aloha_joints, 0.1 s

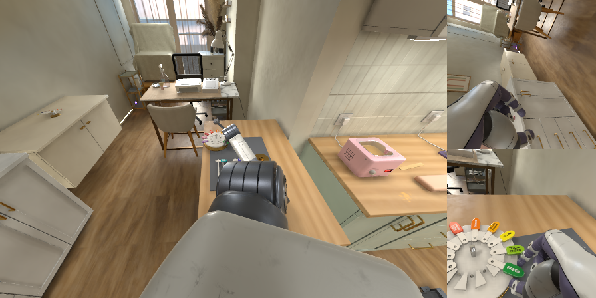R joints -18 30 56 95 8 -71 72, 261 -765 57, 38 -14 -92, -30 -95 2, 12, tips 15 28 125, 16 65 125, 7 45 67, -10 41 60, -22 40 54. L joints 93 93 -80 125 99 -49 -48, 480 339 324, 55 15 -82, -35 93 -6, 12, tips 15 -28 125, 16 -66 126, 7 -43 74, -10 -40 66, -22 -39 59. Torso joints 781. Base. Head -73 42. Camera 75 -80 640, 22 -71 -67, -96 -29 0
[1.624, 1.620, -1.401, 2.179, 1.727, -0.851, -0.839, 0.12, 0.015, -0.028, 0.125, 0.016, -0.066, 0.126, 0.007, -0.043, 0.074, -0.010, -0.040, 0.066, -0.022, -0.039, 0.059, -0.317, 0.529, 0.977, 1.666, 0.141, -1.247, 1.250, 0.13, 0.015, 0.028, 0.125, 0.016, 0.065, 0.125, 0.007, 0.045, 0.067, -0.010, 0.041, 0.060, -0.022, 0.040, 0.054, 0.781, 0.000, 0.000, 0.000, -1.272, 0.733]

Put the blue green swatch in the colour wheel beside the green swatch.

[1.624, 1.621, -1.401, 2.179, 1.728, -0.850, -0.841, 0.12, 0.015, -0.027, 0.125, 0.015, -0.066, 0.126, 0.007, -0.043, 0.074, -0.010, -0.040, 0.065, -0.021, -0.039, 0.059, -0.325, 0.537, 0.994, 1.700, 0.155, -1.274, 1.238, 0.13, 0.015, 0.028, 0.125, 0.015, 0.066, 0.125, 0.007, 0.045, 0.069, -0.010, 0.041, 0.062, -0.022, 0.040, 0.056, 0.781, 0.000, 0.000, 0.000, -1.269, 0.733]
